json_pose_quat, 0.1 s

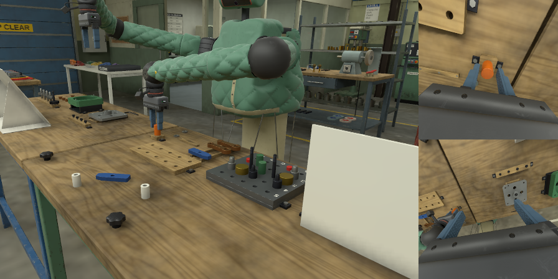R 737 -231 362, 0 0 -100, 0 -100 0, 110. L 612 54 57, 0 0 -100, 6 -100 0, 38. Base. Camera 1212 1095 382, -61 -73 -31, -77 64 1
{"right": {"position": [0.737, -0.231, 0.362], "rotation": [0.000, 1.000, 0.000, -0.001], "gripper": 0.110}, "left": {"position": [0.612, 0.054, 0.057], "rotation": [0.002, -1.000, -0.029, -0.002], "gripper": 0.038}, "base": [0.000, 0.000, 0.000]}

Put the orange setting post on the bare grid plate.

{"left": {"position": [0.611, 0.054, 0.048], "rotation": [0.000, -1.000, -0.028, -0.003]}}
